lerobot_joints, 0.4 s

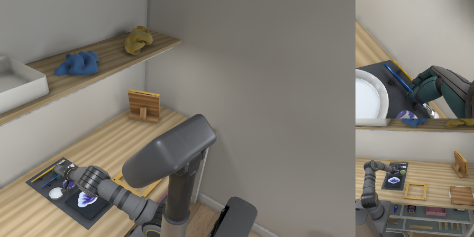R joints -16 66 -30 84 -13 -35 37, 695 -40 25, 50 -1 -86, 86 -1 50, 8, tips 13 29 105, 17 49 106, 4 49 105. Torso joints 546. Base. Camera -180 433 1049, 38 -72 -58, -84 -53 10
{"j1.pos": -15.5, "j2.pos": 65.5, "j3.pos": -29.8, "j4.pos": 84.1, "j5.pos": -13.1, "j6.pos": -35.4, "j7.pos": 36.6, "grip.pos": 10, "thumb_x.pos": 13.5, "thumb_y.pos": 28.5, "thumb_z.pos": 105.0, "index_x.pos": 17.4, "index_y.pos": 48.9, "index_z.pos": 105.7, "middle_x.pos": 3.7, "middle_y.pos": 49.2, "middle_z.pos": 105.3, "t1.pos": 546.2, "forward.pos": 0.0, "left.pos": 0.0, "turn_left.pos": 0.0}

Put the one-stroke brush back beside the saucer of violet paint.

{"j1.pos": -15.6, "j2.pos": 65.6, "j3.pos": -29.8, "j4.pos": 84.1, "j5.pos": -13.0, "j6.pos": -35.3, "j7.pos": 36.5, "grip.pos": 0, "thumb_x.pos": 13.4, "thumb_y.pos": 36.8, "thumb_z.pos": 103.2, "index_x.pos": 18.6, "index_y.pos": 44.7, "index_z.pos": 104.7, "middle_x.pos": 2.5, "middle_y.pos": 44.0, "middle_z.pos": 105.5, "t1.pos": 546.2, "forward.pos": 0.0, "left.pos": 0.1, "turn_left.pos": 0.0}
